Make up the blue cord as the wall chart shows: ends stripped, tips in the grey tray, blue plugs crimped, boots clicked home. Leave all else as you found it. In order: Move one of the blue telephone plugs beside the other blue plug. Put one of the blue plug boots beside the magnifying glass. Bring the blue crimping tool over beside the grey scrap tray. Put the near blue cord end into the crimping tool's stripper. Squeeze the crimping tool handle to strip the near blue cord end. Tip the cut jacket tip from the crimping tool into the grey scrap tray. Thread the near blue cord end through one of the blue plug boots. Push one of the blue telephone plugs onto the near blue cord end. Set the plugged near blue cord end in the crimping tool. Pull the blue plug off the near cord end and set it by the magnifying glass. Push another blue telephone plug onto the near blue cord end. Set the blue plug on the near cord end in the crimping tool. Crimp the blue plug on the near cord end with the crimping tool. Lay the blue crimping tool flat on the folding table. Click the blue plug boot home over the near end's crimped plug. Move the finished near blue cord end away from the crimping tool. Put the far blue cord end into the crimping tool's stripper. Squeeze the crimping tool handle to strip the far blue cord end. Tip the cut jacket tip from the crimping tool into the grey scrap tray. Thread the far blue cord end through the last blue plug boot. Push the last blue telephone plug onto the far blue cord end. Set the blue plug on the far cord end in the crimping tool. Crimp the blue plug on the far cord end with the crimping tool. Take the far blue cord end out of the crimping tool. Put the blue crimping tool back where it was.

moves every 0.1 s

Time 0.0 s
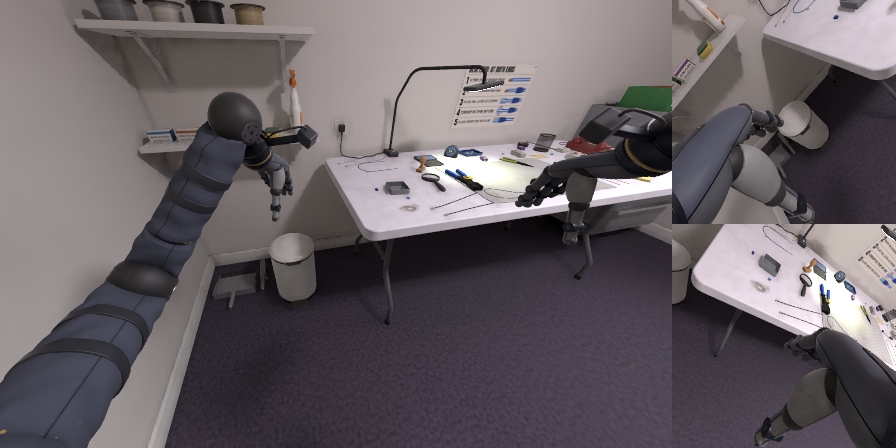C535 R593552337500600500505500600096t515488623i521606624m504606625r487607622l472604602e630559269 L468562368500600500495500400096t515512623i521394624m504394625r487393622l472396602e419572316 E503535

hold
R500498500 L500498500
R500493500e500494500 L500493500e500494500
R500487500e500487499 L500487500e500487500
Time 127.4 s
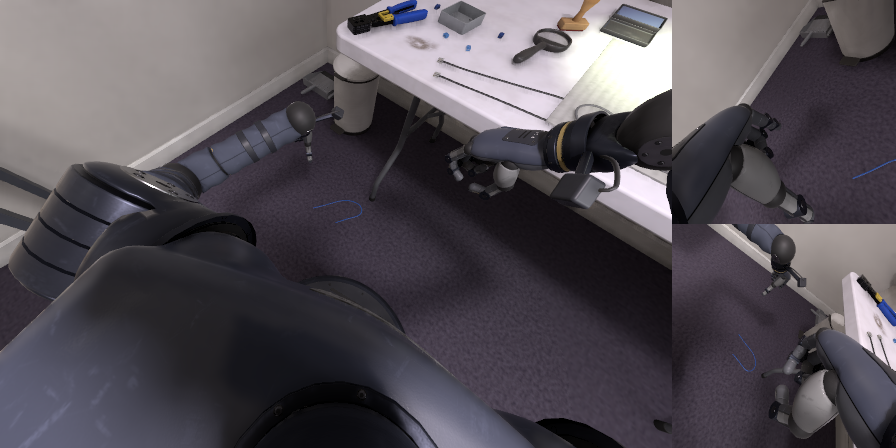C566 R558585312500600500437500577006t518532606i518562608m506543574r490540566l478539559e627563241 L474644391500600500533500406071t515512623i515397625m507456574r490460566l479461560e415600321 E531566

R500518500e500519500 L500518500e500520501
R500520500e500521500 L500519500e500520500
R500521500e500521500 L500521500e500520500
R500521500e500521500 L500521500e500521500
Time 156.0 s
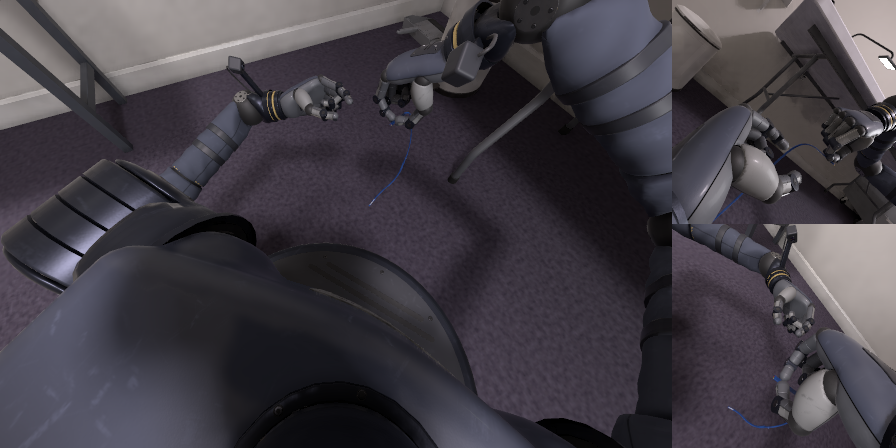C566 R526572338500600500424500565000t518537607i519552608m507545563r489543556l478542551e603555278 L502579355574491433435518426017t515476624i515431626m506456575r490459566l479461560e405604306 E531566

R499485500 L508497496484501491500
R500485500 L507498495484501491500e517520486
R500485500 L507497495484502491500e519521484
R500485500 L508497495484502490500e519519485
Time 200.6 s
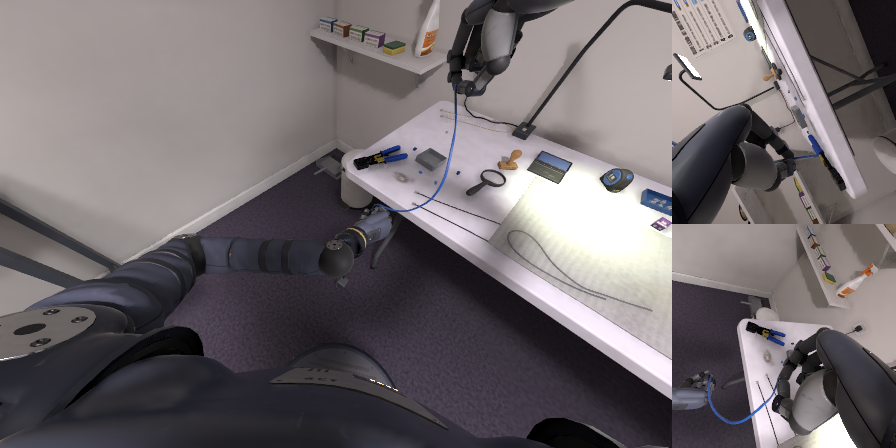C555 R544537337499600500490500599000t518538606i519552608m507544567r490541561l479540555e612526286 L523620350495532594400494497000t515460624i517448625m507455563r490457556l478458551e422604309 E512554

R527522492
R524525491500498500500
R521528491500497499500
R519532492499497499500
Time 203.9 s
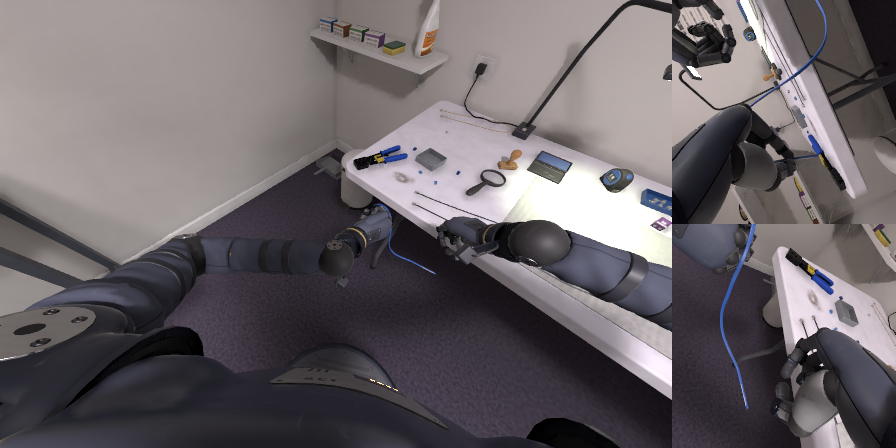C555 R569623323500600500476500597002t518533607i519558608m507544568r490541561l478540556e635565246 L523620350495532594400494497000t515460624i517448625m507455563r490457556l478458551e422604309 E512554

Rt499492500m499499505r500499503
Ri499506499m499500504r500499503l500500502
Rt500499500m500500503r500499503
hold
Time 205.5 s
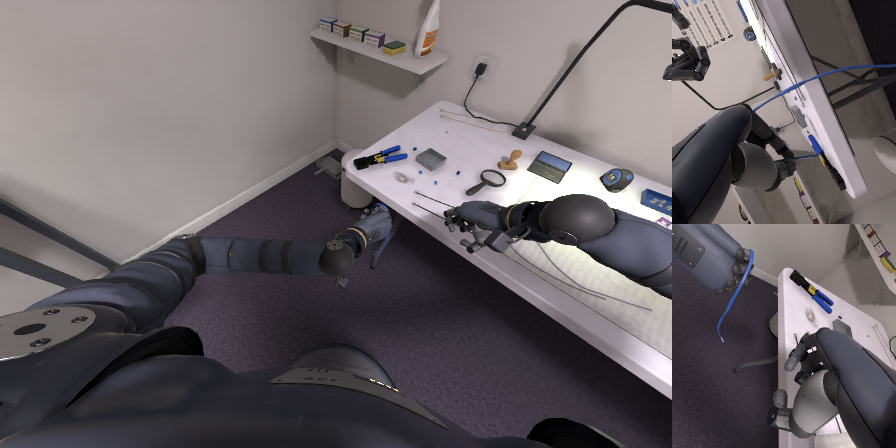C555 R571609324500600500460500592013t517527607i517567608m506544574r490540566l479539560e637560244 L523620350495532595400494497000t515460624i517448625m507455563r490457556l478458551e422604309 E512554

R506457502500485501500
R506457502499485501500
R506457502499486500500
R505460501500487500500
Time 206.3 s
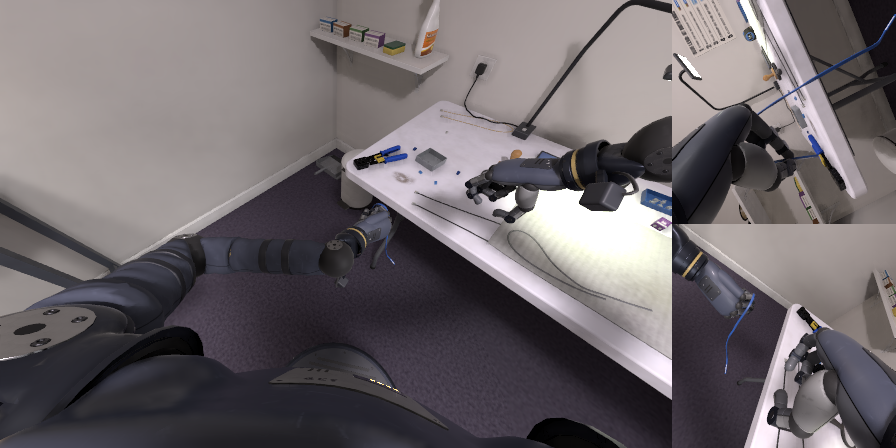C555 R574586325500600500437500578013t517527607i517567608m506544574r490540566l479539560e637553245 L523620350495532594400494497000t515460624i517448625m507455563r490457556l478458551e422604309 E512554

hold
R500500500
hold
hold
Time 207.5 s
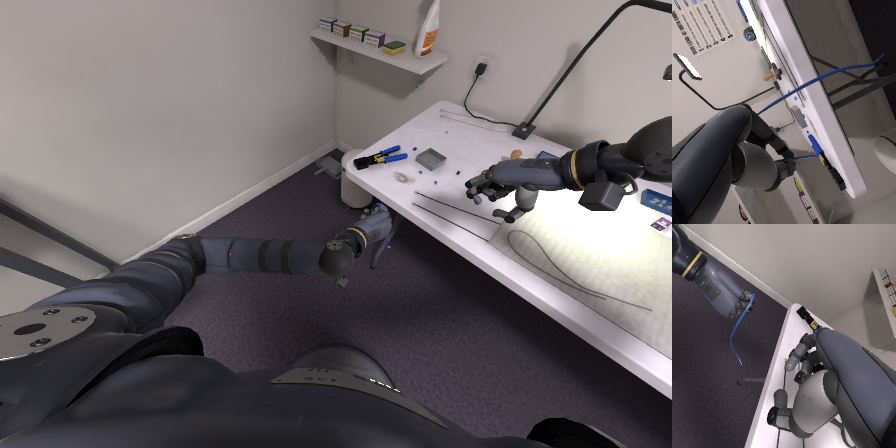C555 R574586325500600500437500578013t517527607i517567608m506544574r490540566l479539560e637553245 L523620350495532594400494497000t515460624i517448625m507455563r490457556l478458551e422604309 E512554

hold
hold
hold
hold
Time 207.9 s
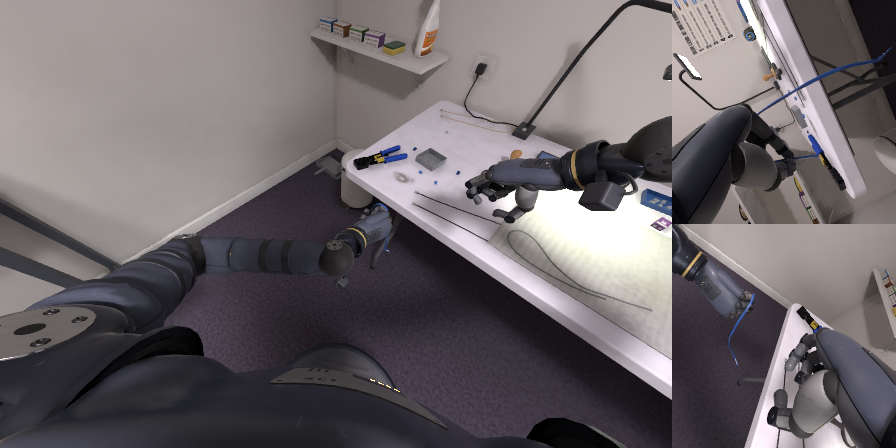C555 R574586325500600500437500578013t517527607i517567608m506544574r490540566l479539560e637553245 L523620350495532594400494497000t515460624i517448625m507455563r490457556l478458551e422604309 E512554

hold
hold
hold
hold
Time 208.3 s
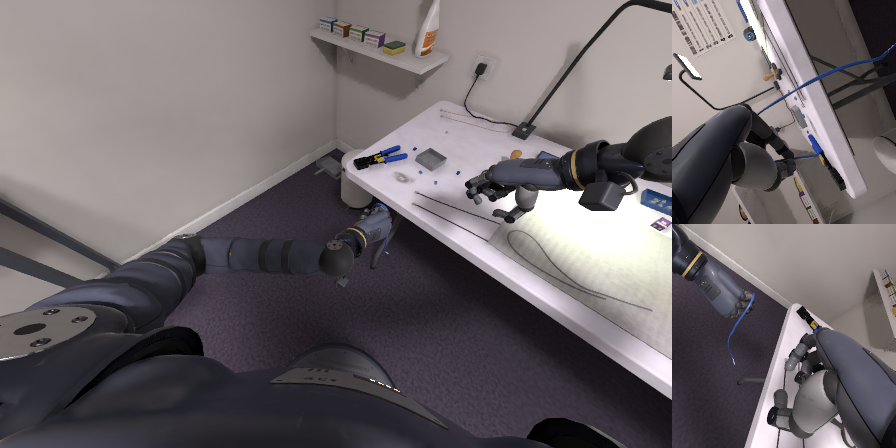C555 R574586325500600500437500578013t517527607i517567608m506544574r490540566l479539560e637553245 L523620350495532594400494497000t515460624i517448625m507455563r490457556l478458551e422604309 E512554

hold
hold
hold
hold
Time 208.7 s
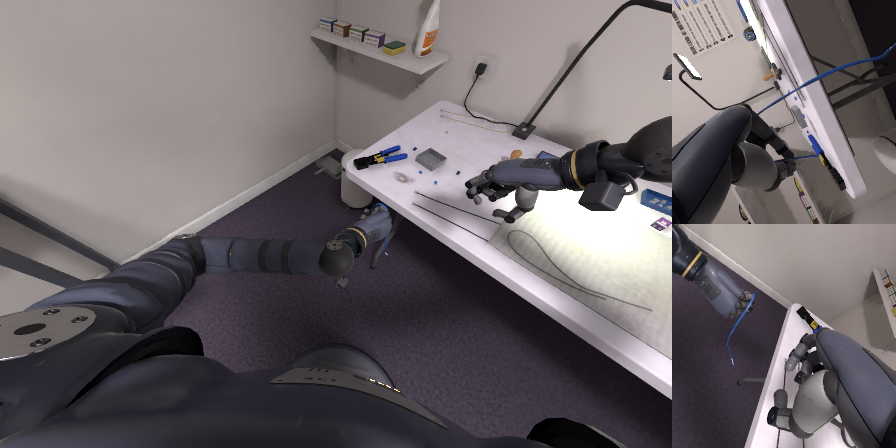C555 R574586325500600500437500578013t517527607i517567608m506544574r490540566l479539560e637553245 L523620350495532594400494497000t515460624i517448625m507455563r490457556l478458551e422604309 E512554

hold
hold
hold
hold
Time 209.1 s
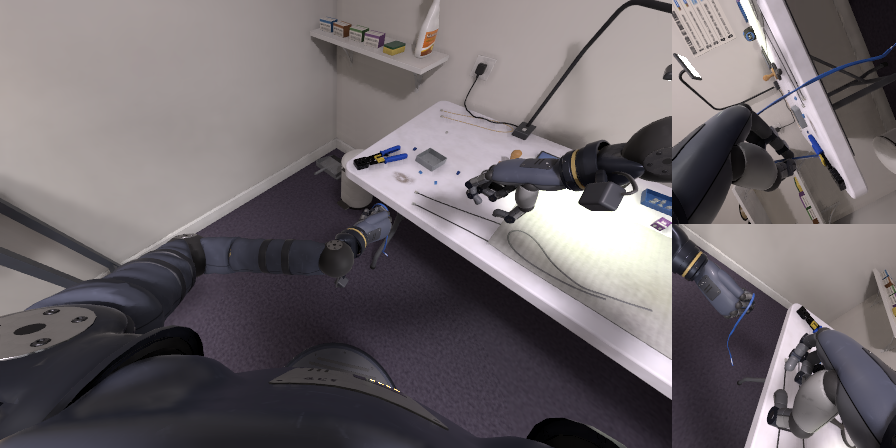C555 R574586325500600500437500578013t517527607i517567608m506544574r490540566l479539560e637553245 L523620350495532594400494497000t515460624i517448625m507455563r490457556l478458551e422604309 E512554

hold
hold
L486490498500505500500
L471479496500510500500
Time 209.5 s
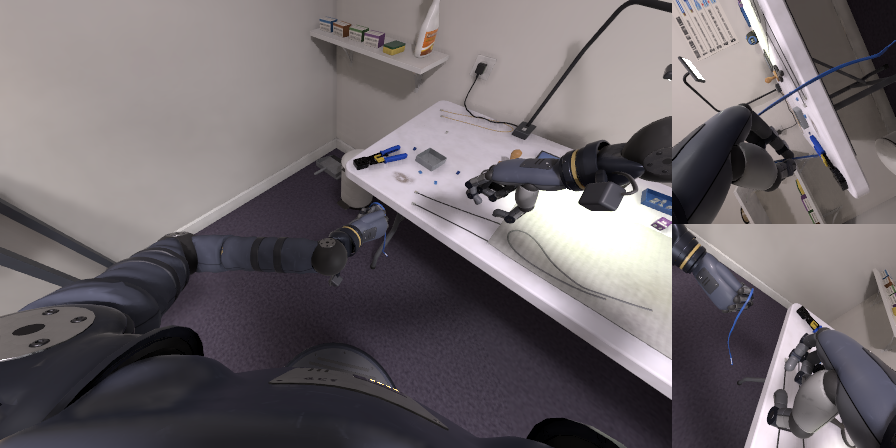C555 R574586325500600500437500578013t517527607i517567608m506544574r490540566l479539560e637553245 L519617350500532595400494502000t515460624i517448625m507455563r490457556l478458551e418603309 E512554

L464474495500511500500
L464475495500511500500
L466476495500512500500
L467476496500512500500
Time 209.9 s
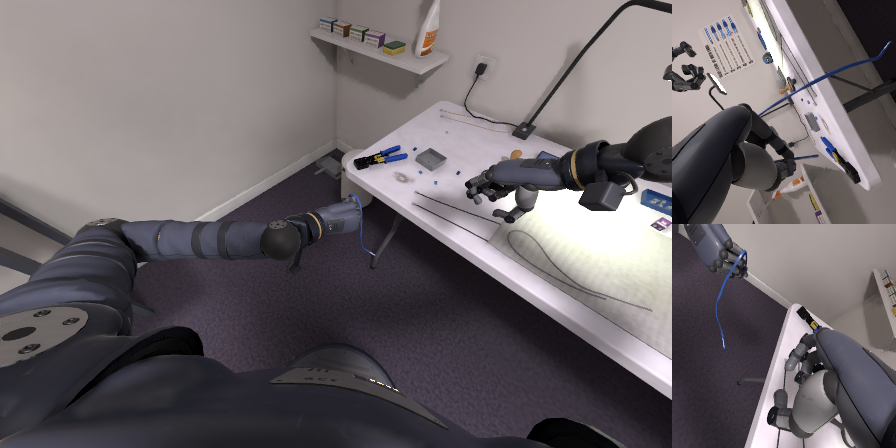C555 R574586325500600500437500578013t517527607i517567608m506544574r490540566l479539560e637553245 L507608348514532594402494517000t515460624i517448625m507455563r490457556l478458551e397588306 E512554

L466475496500512500500
L467477496500511500500
L480485497
L494495499500502500500
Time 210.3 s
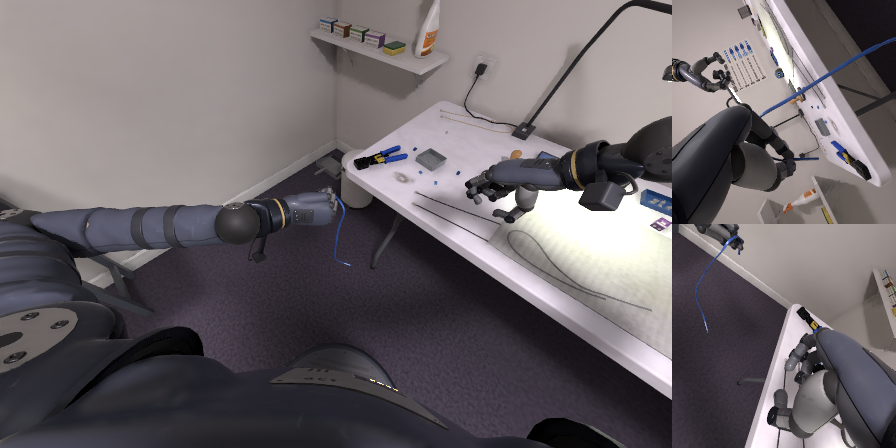C555 R574586325500600500437500578013t517527607i517567608m506544574r490540566l479539560e637553245 L495599346528532590405494531000t514460624i517448625m507455563r490457556l478458551e381571298 E512554

hold
hold
hold
B500500498
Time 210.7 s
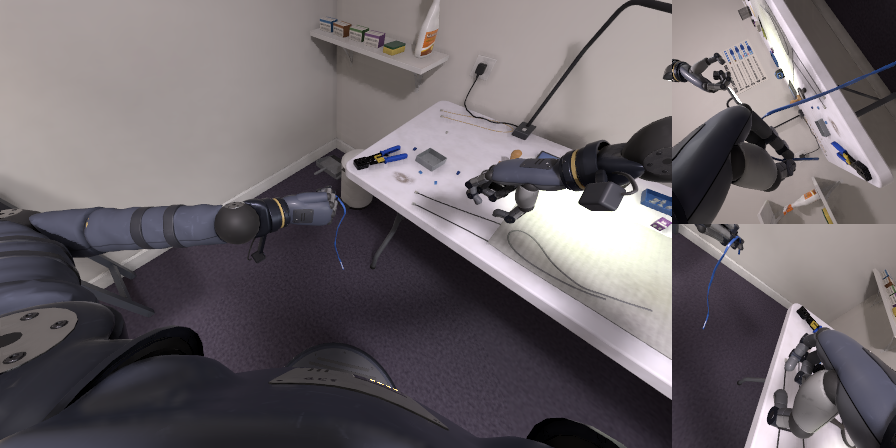C555 R574586325500600500437500578013t517527607i517567608m506544574r490540566l479539560e637553245 L495599346528532590405494531000t514460624i517448625m507455563r490457556l478458551e381571298 E512554

B500500487
B500500471
R502500500 B500500459
R502500499 L502499500 B500500458
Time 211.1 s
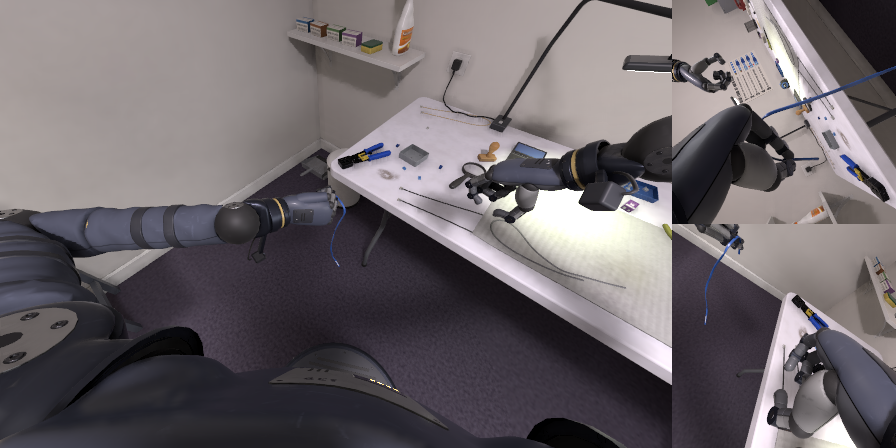C555 R575586325500600500437500578013t517527607i517567608m506544574r490540566l479539560e637553247 L495599346528532590405494531000t514460624i517448625m507455563r490457556l478458551e379571296 E512554

B500500469
L499500500 B501500487
R498500501 B508500500
B518500502
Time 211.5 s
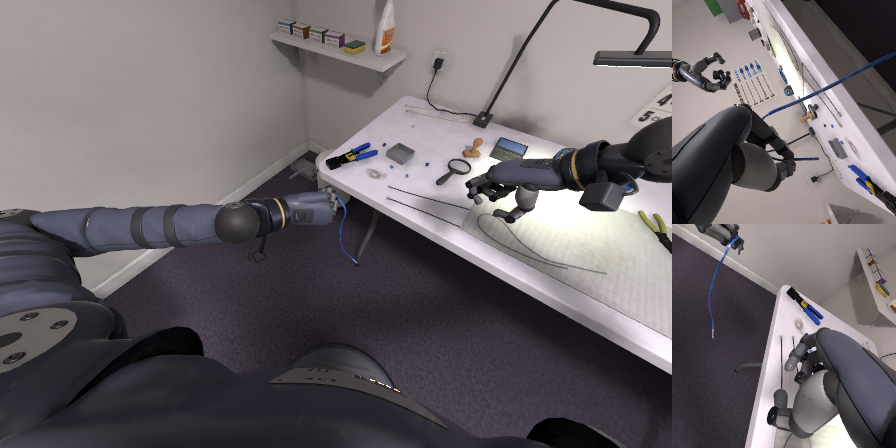C554 R575585325500600500437500578013t517527607i517567608m506544574r490540566l479539560e637553244 L495599346528532591405494531000t514460624i517448625m507455563r490457556l478458551e381571298 E512554

R500501503 B530500501
B540500500
B549500500
B556500500
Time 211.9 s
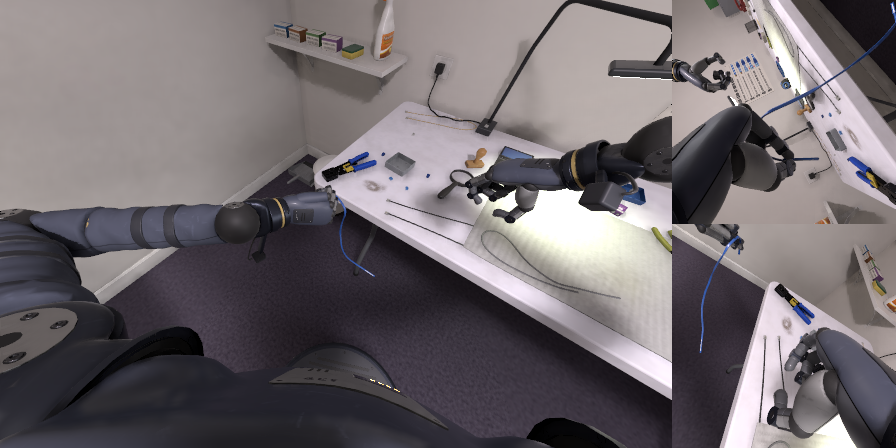C555 R574586325500600500437500578013t517527607i517567608m506544574r490540566l479539560e636553242 L495599346528532590405494531000t514460624i517448625m507455563r490457556l478458551e380571295 E512554

L499500501 B562500500
B565500500
B565500500
B564500500
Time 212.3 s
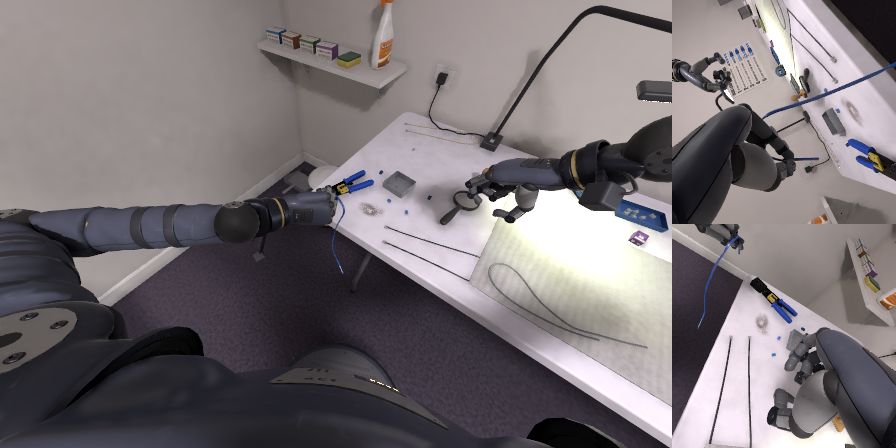C555 R574586325500600500437500578013t517527607i517567608m506544574r490540566l479539560e636553241 L495599346528532590405494531000t514460624i517448625m507455563r490457556l478458551e380571294 E512554

B561500499
B555500499
B547500500
B538500500
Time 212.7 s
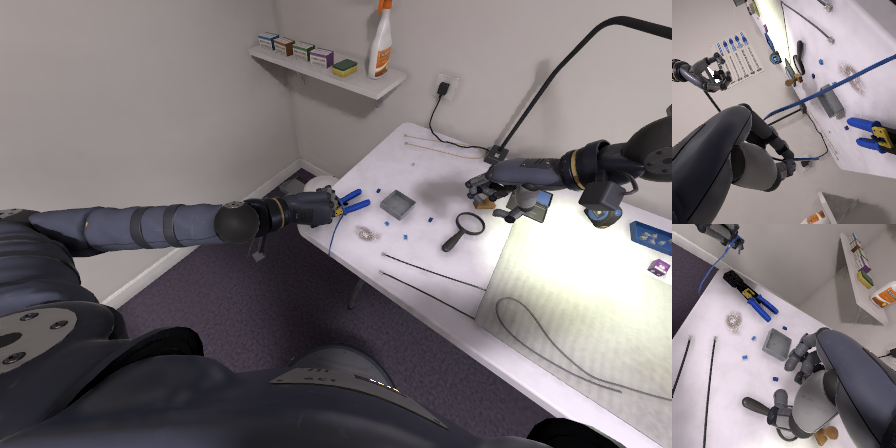C555 R574586325500600500437500578013t517527607i517567608m506544574r490540566l479539560e636553242 L494599346528533590405494531000t514460624i517448625m507455563r490457556l478458551e380571295 E512554

B528500500
B517500500
B506500503
B500500514
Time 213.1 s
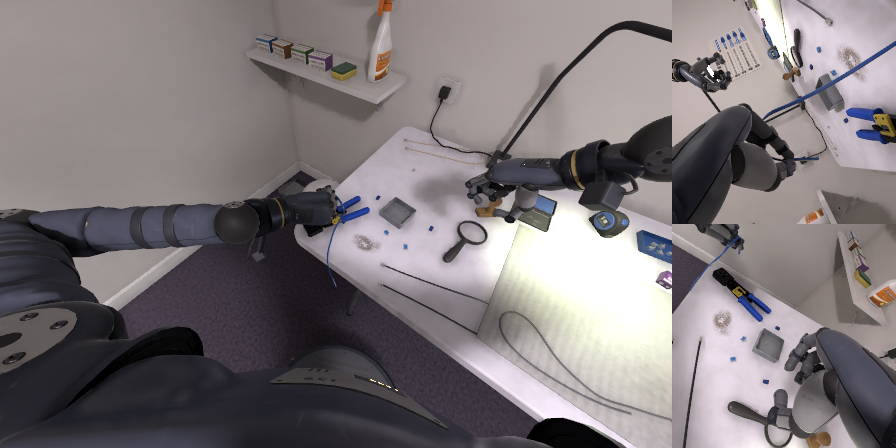C555 R574586325500600500437500578013t517527607i517567608m506544574r490540566l479539560e637553244 L494599346528533590405494531000t514460624i517448625m507455563r490457556l478458551e381571298 E512554

B499500531
R498500500 B500500548
L498501502 B500500557
R498500502 L498501501 B500500559
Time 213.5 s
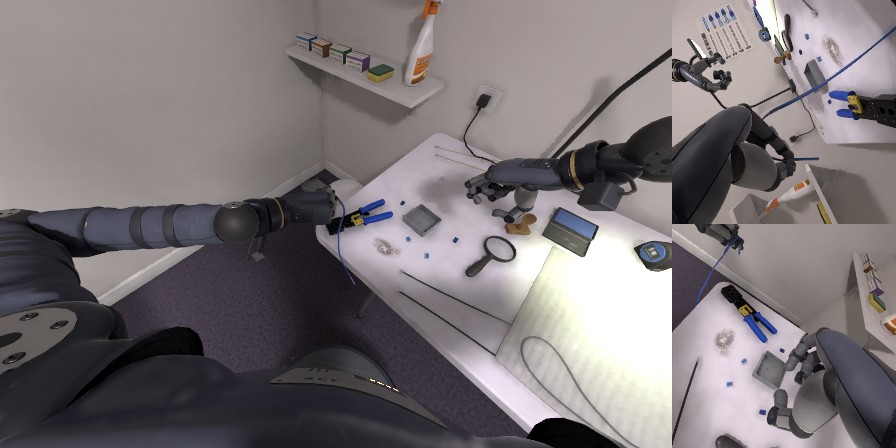C555 R574586325500600500437500578013t517527607i517567608m506544574r490540566l479539560e637553241 L494599346528533590405494531000t514460624i517448625m507455563r490457556l478458551e382571300 E512554

B500500552
B500500538
R502500499 B500500519
L502500500
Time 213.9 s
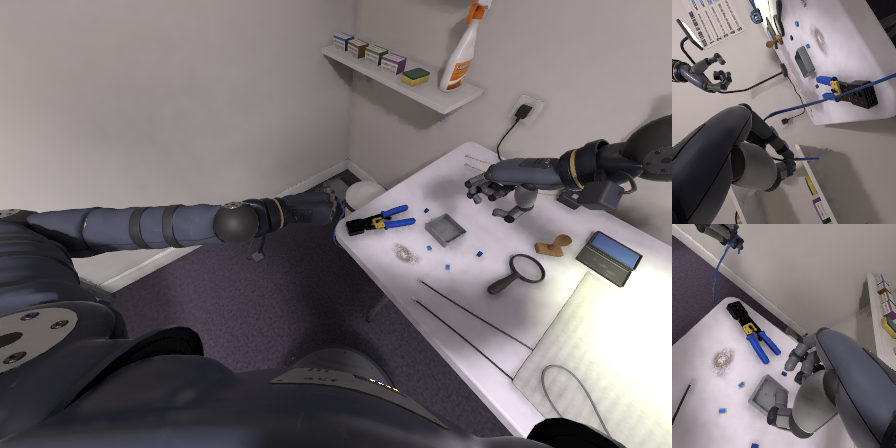C555 R574586325500600500437500578013t517527607i517567608m506544574r490540566l479539560e637553245 L494599346528532590405494531000t514460624i517448625m507455563r490457556l478458551e381571297 E512554

hold
L501500500
hold
hold
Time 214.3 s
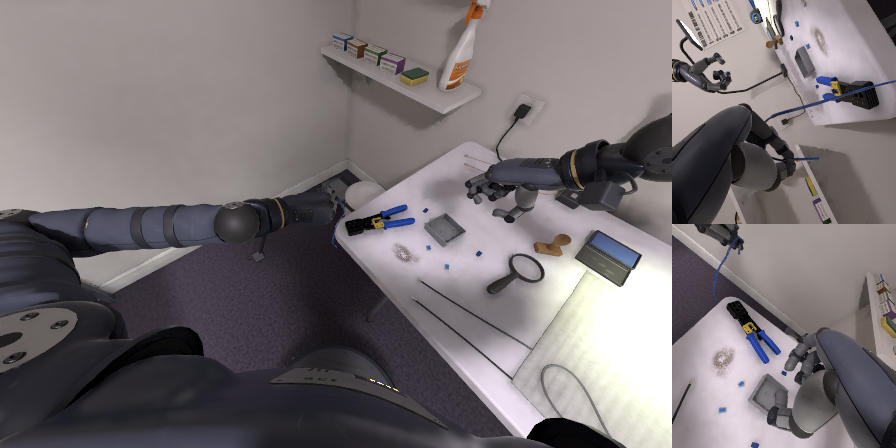C555 R574586325500600500437500578013t517527607i517567608m506544574r490540566l479539560e637553245 L495599346528532590405494531000t514460624i517448625m507455563r490457556l478458551e381571298 E512554

hold
hold
hold
E494499
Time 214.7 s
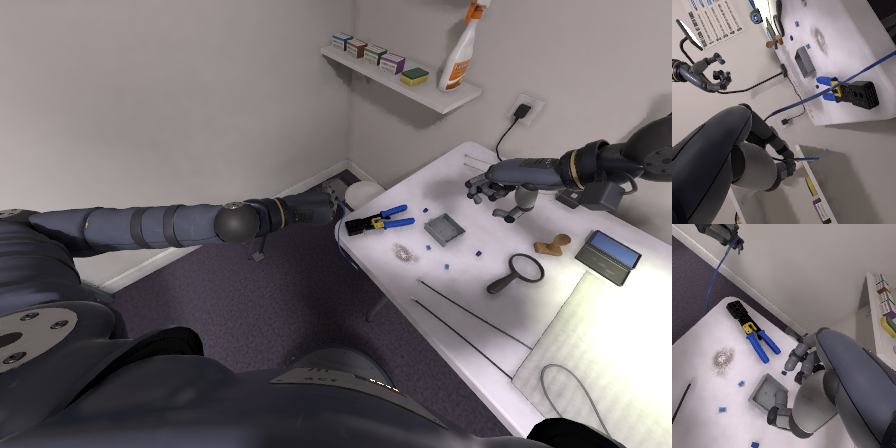C555 R574586325500600500437500578013t517527607i517567608m506544574r490540566l479539560e637553245 L494599346528532590405494531000t514460624i517448625m507455563r490457556l478458551e380571298 E512554

E475496
E450492
E434489
E439490
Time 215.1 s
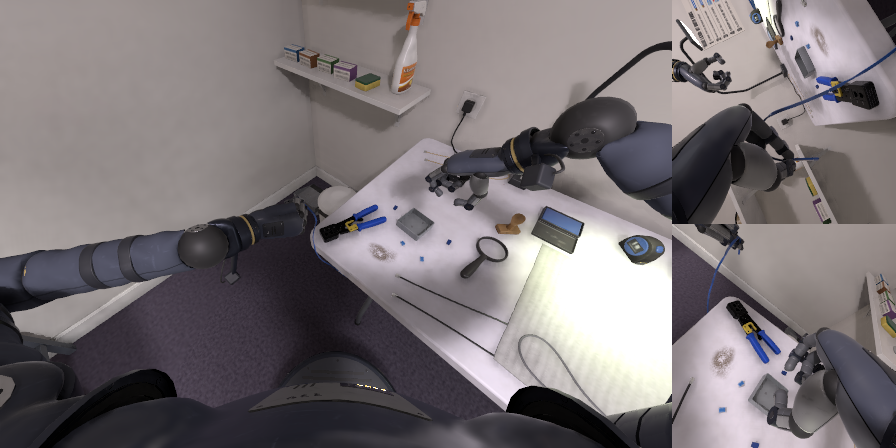C553 R555586338500600500423500564013t517527607i517567608m506544574r490540566l479539560e632554272 L472599342509532594401494511000t514460624i517448625m507455563r490457556l478458551e370572272 E500553

hold
hold
hold
hold
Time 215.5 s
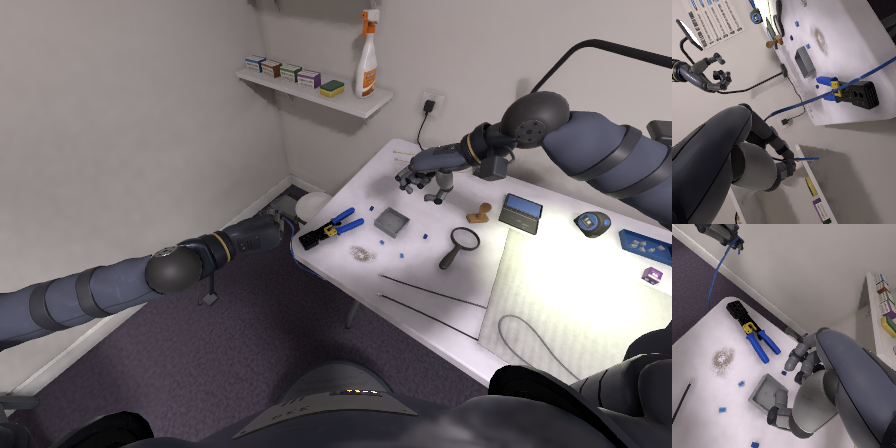C552 R545586342500600500417500556013t517527607i517567608m506544574r490540566l479539560e628554284 L462600339500532595400494502000t514460624i517448625m507455563r490457556l478458551e368572259 E494552

hold
hold
hold
hold
